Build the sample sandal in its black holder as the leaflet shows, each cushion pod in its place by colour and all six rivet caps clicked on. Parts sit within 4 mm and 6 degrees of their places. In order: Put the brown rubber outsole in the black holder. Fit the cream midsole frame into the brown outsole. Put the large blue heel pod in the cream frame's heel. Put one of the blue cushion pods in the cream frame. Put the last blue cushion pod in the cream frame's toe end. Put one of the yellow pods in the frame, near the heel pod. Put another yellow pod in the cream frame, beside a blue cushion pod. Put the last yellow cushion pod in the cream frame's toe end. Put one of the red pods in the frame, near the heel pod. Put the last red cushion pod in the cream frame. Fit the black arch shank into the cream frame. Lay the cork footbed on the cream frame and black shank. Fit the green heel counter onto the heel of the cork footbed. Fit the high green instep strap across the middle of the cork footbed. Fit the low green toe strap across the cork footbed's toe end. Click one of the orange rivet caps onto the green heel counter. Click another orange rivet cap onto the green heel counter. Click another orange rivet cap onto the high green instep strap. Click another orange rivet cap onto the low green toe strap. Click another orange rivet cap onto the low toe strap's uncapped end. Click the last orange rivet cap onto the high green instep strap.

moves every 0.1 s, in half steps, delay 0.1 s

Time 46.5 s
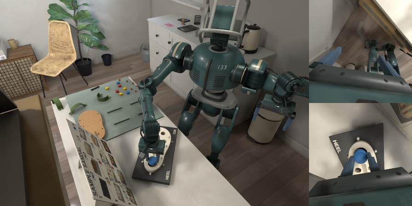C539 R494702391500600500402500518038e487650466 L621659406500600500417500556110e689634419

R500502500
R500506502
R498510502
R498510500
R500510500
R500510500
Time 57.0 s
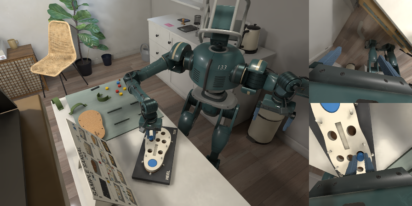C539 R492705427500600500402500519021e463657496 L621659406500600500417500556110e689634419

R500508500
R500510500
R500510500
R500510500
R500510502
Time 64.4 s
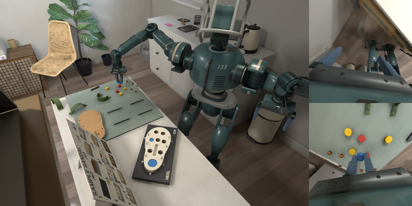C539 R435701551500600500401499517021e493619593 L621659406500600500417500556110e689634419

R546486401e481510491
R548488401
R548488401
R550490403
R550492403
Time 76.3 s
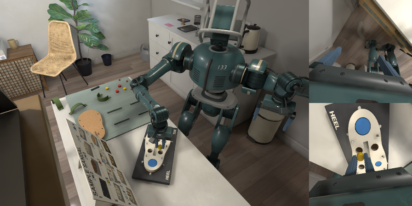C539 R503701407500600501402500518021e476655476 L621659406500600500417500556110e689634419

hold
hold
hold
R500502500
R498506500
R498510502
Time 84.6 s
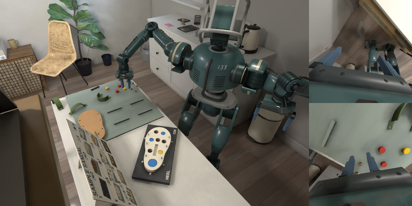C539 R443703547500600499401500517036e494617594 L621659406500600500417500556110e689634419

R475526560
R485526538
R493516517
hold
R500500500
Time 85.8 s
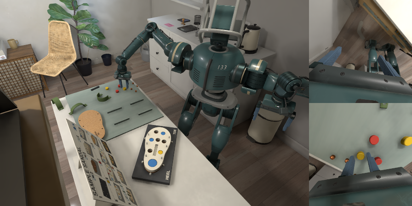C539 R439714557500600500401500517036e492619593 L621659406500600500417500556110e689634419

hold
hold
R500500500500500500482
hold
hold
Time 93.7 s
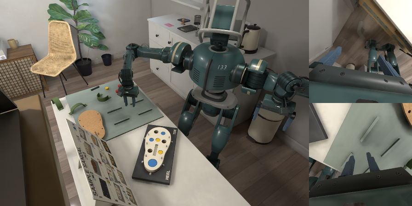C539 R455696490500600499401501517037e464637567 L621659406500600500417500556110e689634419

R437506588
R437506590e539466552
R437508590e537474543
R437510588500498500500
R437512588
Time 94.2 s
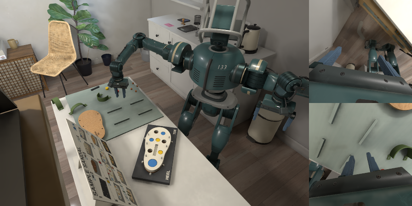C539 R436698517501600499401501517037e474628580 L621659406500600500417500556110e689634419

R437510588
R437512588
R437514588500500502500
R438518586
R438520586
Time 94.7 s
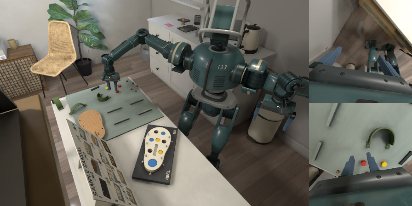C539 R420701539500600499401501517037e477625583 L621659406500600500417500556110e689634419

R441524581
R448526572
R462528552
R478526531
R489516514
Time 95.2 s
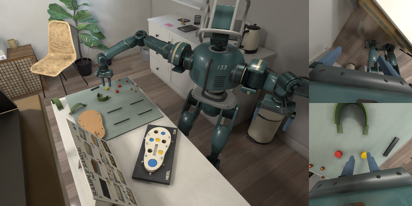C539 R406709558500600498401501516037e474628579 L621659406500600500417500556110e689634419

hold
R500500500
hold
R500502500
R500510502502500500500
R500518502
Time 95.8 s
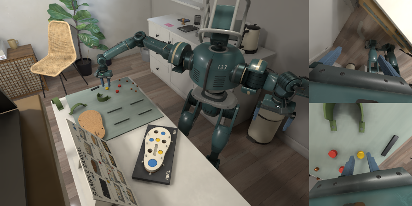C539 R406710558500600499401500516037e473629579 L621659406500600500417500556110e689634419

R500520502
R500518500
R500510498
hold
hold
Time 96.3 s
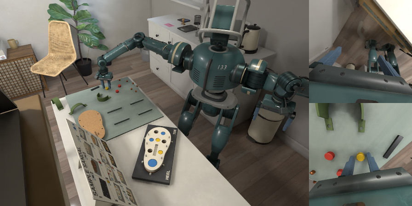C539 R406714558500600500401500516037e472630578 L621659406500600500417500556110e689634419

R500500500500500500482
hold
hold
hold
hold
hold
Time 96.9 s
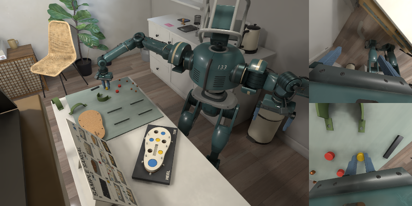C539 R406714559500600500401500516022e472630578 L621659406500600500417500556110e689634419

R500500500500500500496
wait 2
R500490500
R502480498
R513472486
R524468470
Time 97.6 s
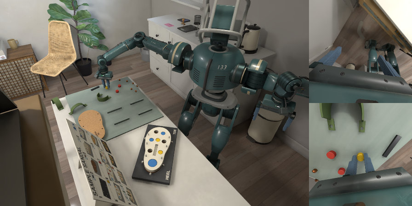C539 R407710557500600499401500516021e474628579 L621659406500600500417500556110e689634419

R540466448e517488517
R553470430e519490518
R561476420
R566480416
R566482414
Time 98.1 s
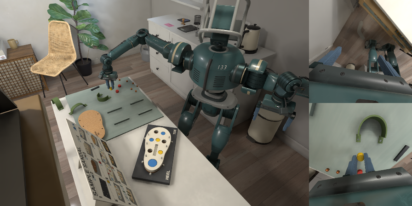C539 R421703538499600500401499516021e478625583 L621659406500600500417500556110e689634419

R566484416
R566486414
R566488414
R566490414
R566492414500502498500
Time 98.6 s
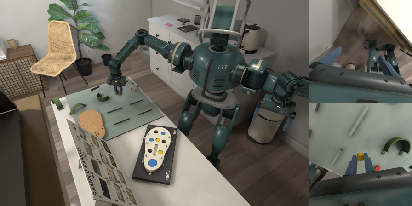C539 R442699513500600500401500517021e474627580 L621659406500600500417500556110e689634419

R566492414
R566492414
R566494414
R567494412
R567494412
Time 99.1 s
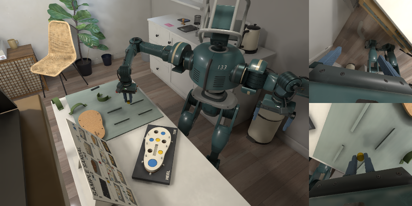C539 R458697491500600500402500517021e464637566 L621659406500600500417500556110e689634419

R566496414e462548416
R566498414500502500500e466540405
R566498414
R566500414
R566502414
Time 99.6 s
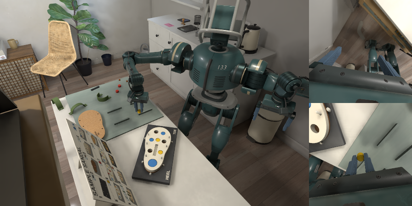C539 R479696465500600500402500518021e455650539 L621659406500600500417500556110e689634419

R566506414
R566508414498500500500
R564510418
R556516427
R542522449
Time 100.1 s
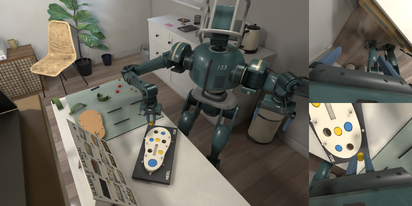C539 R495699445500600500402500518021e459658510 L621659406500600500417500556110e689634419

R526522468
R511514486
hold
hold
R500500500
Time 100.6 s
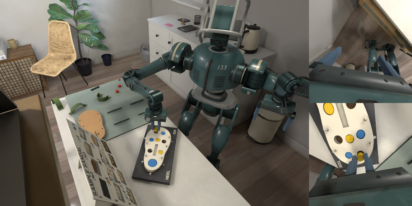C539 R498702441500600500402500518021e461660505 L621659406500600500417500556110e689634419

hold
R500504500
R500508502
R500510502
R500510500
R500510500
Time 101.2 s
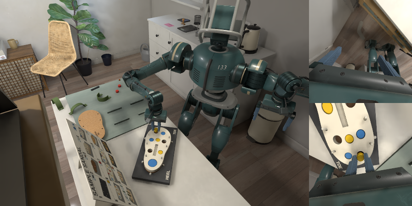C539 R498704441500600500402500518021e461660505 L621659406500600500417500556110e689634419

R500510500
R500510500
R500510500
R500510500
R500510500
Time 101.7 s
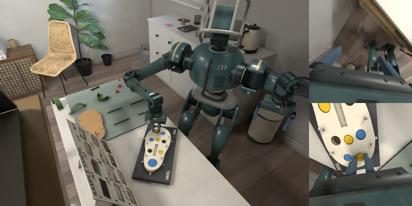C539 R498707441500600500402500518021e461662506 L621659406500600500417500556110e689634419

hold
R500502500500500500510
R500500500500500500508
hold
hold
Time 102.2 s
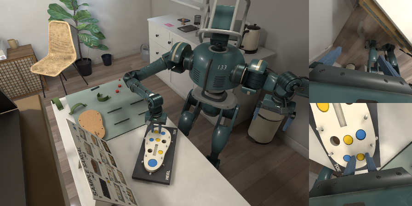C539 R498707441500600500402500518029e461662506 L621659406500600500417500556110e689634419

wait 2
R500490500
R498480502
R491472515
R480470531
R464472552
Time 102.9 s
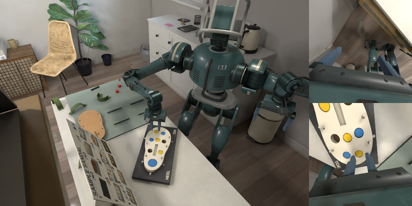C539 R496702444500600499402500518029e459659509 L621659406500600500417500556110e689634419

R453478571500500500507
R449484580e480468598
R446490586
R444492585
R444494585
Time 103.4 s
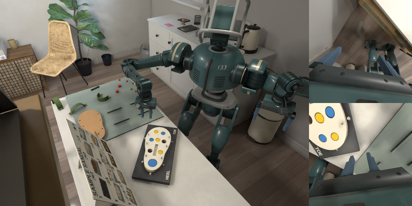C539 R480697468500600499402500518036e455651537 L621659406500600500417500556110e689634419

R444496587
R444498587502498500500
R444500585
R444500585
R442500585
